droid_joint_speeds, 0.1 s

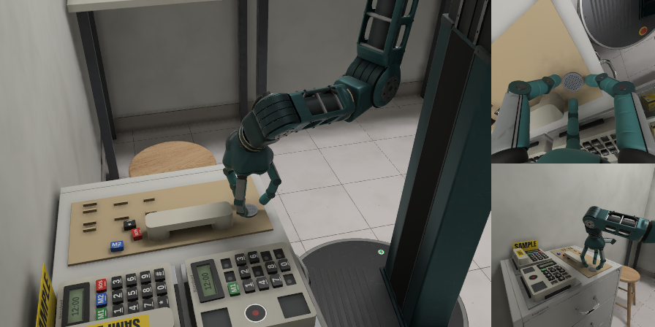R joints -37 1 101 -40 -97 -100, 366 128 36, 0 0 -100, -64 77 0, 45, tips 0 -31 153, 27 15 153, -27 15 153. Torso joints 676. Base. Camera 411 914 696, -4 -81 -58, -100 5 0

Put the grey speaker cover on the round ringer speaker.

[-0.03, -0.01, -0.18, 0.01, 0.12, 0.14, 0.70, 0.000, 0.000, 0.000, 0.000, 0.000, 0.000, 0.000, 0.000, 0.000, 0.000, 0.000, 0.000, 0.00]
